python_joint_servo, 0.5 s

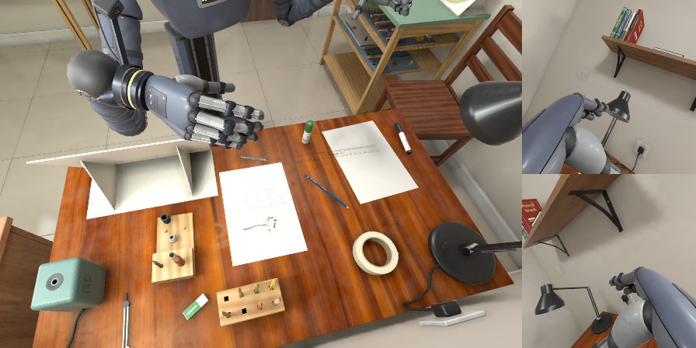R joints 29 25 13 116 67 -70 45, 562 -218 425, 30 90 -33, 93 -20 29, 96, tips 15 -12 123, 21 106 124, 4 106 125, -13 107 122, -28 104 102. L joints -15 26 34 140 67 -41 44, 446 294 371, 64 -74 -22, -74 -51 -43, 96, tips 15 12 123, 21 -106 124, 4 -106 125, -13 -107 122, -28 -104 102. Torso joints 690. Base. Camera 814 -376 708, -39 32 -86, 60 80 3
right.servo_j([0.513, 0.433, 0.231, 2.026, 1.173, -1.219, 0.785])
right.gripper.move(0.096)
right.move_thumb(0.015, -0.012, 0.123)
right.move_index(0.021, 0.106, 0.124)
right.move_middle(0.004, 0.106, 0.125)
right.move_ring(-0.013, 0.107, 0.122)
right.move_little(-0.028, 0.104, 0.102)
left.servo_j([-0.255, 0.451, 0.601, 2.445, 1.163, -0.716, 0.770])
left.gripper.move(0.096)
left.move_thumb(0.015, 0.012, 0.123)
left.move_index(0.021, -0.106, 0.124)
left.move_middle(0.004, -0.106, 0.125)
left.move_ring(-0.013, -0.107, 0.122)
left.move_little(-0.028, -0.104, 0.102)
torso.move(0.690)
base.move(0.000, 0.000, 0.000)

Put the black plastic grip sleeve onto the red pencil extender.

right.servo_j([0.511, 0.436, 0.237, 2.026, 1.179, -1.221, 0.784])
left.servo_j([-0.247, 0.449, 0.594, 2.448, 1.150, -0.721, 0.779])
base.move(0.038, -0.003, -0.158)
